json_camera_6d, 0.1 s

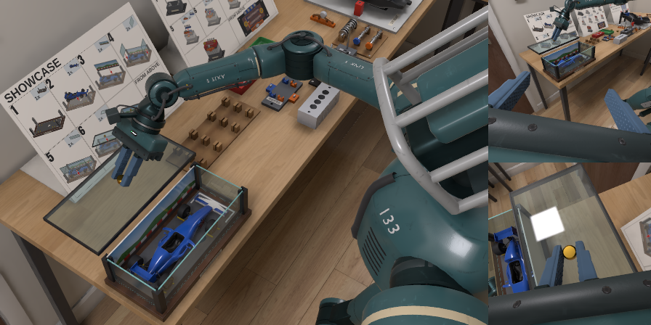R -259 31 1241, -44 86 27, -73 -52 45, 19. L 0 367 776, -26 -54 80, 94 5 34, 110. Base. Camera 1109, -1 -65 -76
{"right": {"position": [-0.259, 0.031, 1.241], "rotation": [-0.525, -0.007, -0.851, -0.726, -0.518, 0.452], "gripper": 0.019}, "left": {"position": [0.000, 0.367, 0.776], "rotation": [0.222, -0.842, -0.492, 0.940, 0.051, 0.338], "gripper": 0.110}, "base": [0.000, 0.000, 0.000]}

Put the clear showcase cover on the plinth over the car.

{"right": {"position": [-0.213, 0.053, 1.219], "rotation": [-0.524, -0.009, -0.852, -0.729, -0.513, 0.453], "gripper": 0.000}, "left": {"position": [0.000, 0.368, 0.776], "rotation": [0.222, -0.842, -0.492, 0.940, 0.051, 0.338], "gripper": 0.110}, "base": [0.000, 0.000, 0.000]}
